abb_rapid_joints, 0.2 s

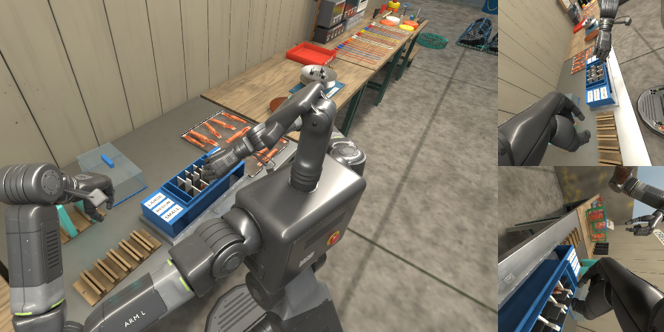R joints 81 34 -77 138 54 -60 -11, 336 37 1047, 63 17 -76, -26 97 0, 12, tips 15 25 124, 16 61 126, 6 44 67, -10 41 60, -21 40 54. L joints -6 79 57 118 119 -102 -14, 262 380 1181, 0 0 -100, -64 77 0, 10, tips 15 -29 124, 16 -65 126, 6 -43 74, -10 -40 66, -21 -40 59. Torso joints 315. Base. Camera -263 421 1753, 54 -50 -68, -63 -78 7
T_ROB_R: MoveAbsJ [80.6,34.3,-77.0,137.6,54.4,-59.8,-10.7], vmax, fine, tool0;
T_ROB_R: g_MoveTo 12.2;
T_ROB_R: Set_thumb [14.5,25.4,124.1];
T_ROB_R: Set_index [15.8,61.2,125.6];
T_ROB_R: Set_middle [6.4,44.0,67.4];
T_ROB_R: Set_ring [-9.9,41.4,59.7];
T_ROB_R: Set_little [-20.8,40.0,54.4];
T_ROB_L: MoveAbsJ [-6.1,79.3,56.6,118.4,118.8,-102.2,-14.4], vmax, fine, tool0;
T_ROB_L: g_MoveTo 10.3;
T_ROB_L: Set_thumb [14.8,-28.6,124.3];
T_ROB_L: Set_index [15.5,-64.6,125.8];
T_ROB_L: Set_middle [6.4,-43.3,74.3];
T_ROB_L: Set_ring [-9.7,-39.9,66.0];
T_ROB_L: Set_little [-21.4,-39.5,59.1];
Set_torso [314.9];
Set_base [0.0,0.0,0.0];

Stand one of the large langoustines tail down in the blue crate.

T_ROB_R: MoveAbsJ [79.1,41.8,-76.4,138.6,56.3,-57.8,-12.4], vmax, fine, tool0;
T_ROB_R: g_MoveTo 18.8;
T_ROB_R: Set_thumb [14.5,23.2,124.1];
T_ROB_R: Set_index [15.0,70.1,125.6];
T_ROB_R: Set_middle [6.4,44.1,69.8];
T_ROB_R: Set_ring [-9.9,40.7,61.3];
T_ROB_R: Set_little [-20.7,39.2,56.0];
T_ROB_L: MoveAbsJ [-6.1,79.4,56.6,118.5,118.8,-102.1,-14.3], vmax, fine, tool0;
T_ROB_L: g_MoveTo 10.8;
T_ROB_L: Set_thumb [14.7,-28.4,124.3];
T_ROB_L: Set_index [16.1,-64.8,125.8];
T_ROB_L: Set_middle [6.3,-43.3,74.5];
T_ROB_L: Set_ring [-9.8,-40.6,65.5];
T_ROB_L: Set_little [-21.2,-39.5,58.5];
Set_base [0.0,0.1,0.0];
